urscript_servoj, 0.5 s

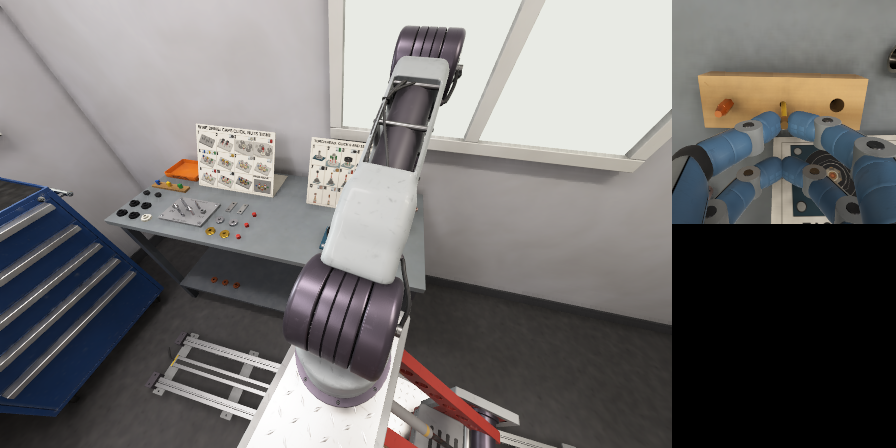R joints 88 57 90 0 33 -99, 217 -617 880, 0 0 -100, 98 18 0, 2, tips 19 -9 146, 18 10 146, -18 3 147, -18 -7 146. Torso joints 545. Base. Camera 160 117 1518, 28 -63 -72, -91 -41 0
servoj([1.5404, 0.9931, 1.5694, 0.0038, 0.5762, -1.7200])
rq_move(250)
set_thumb([0.019, -0.009, 0.146])
set_index([0.018, 0.010, 0.146])
set_middle([-0.018, 0.003, 0.147])
set_ring([-0.018, -0.007, 0.146])
set_torso([0.545])
set_base([0.000, 0.000, 0.0000])

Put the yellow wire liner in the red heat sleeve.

servoj([1.5405, 0.9169, 1.5885, 0.0036, 0.6331, -1.7198])
rq_move(255)
set_thumb([0.019, 0.002, 0.142])
set_index([0.018, -0.006, 0.139])
set_middle([-0.018, -0.013, 0.138])
set_ring([-0.018, 0.009, 0.139])
set_base([0.000, 0.000, 0.0002])
